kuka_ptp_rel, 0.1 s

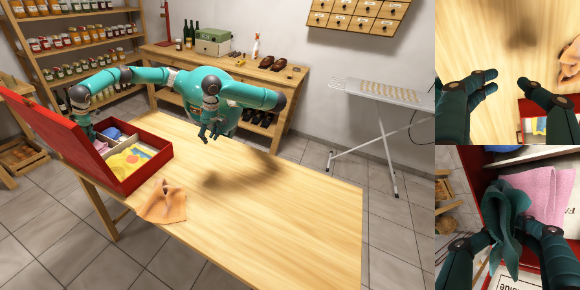R joints 136 45 -101 42 95 -96 -63, 705 -273 110, 8 -34 -94, 9 94 -33, 6, tips 0 -13 144, 12 9 145, -12 11 145. L joints 138 87 -78 100 -66 107 36, 482 296 191, -1 -1 -100, 98 -17 -1, 28, tips 0 23 145, 12 -22 147, -12 -22 147. Torso joints 326. Base. Camera 1071 651 714, -69 -37 -63, -51 86 5

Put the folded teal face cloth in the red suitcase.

R: PTP_REL {A1 -0.44, A2 -0.57, A3 0.14, A4 -0.03, A5 -0.10, A6 0.29, A7 0.58}
R: GRIP(0.0)
L: GRIP(28.4)
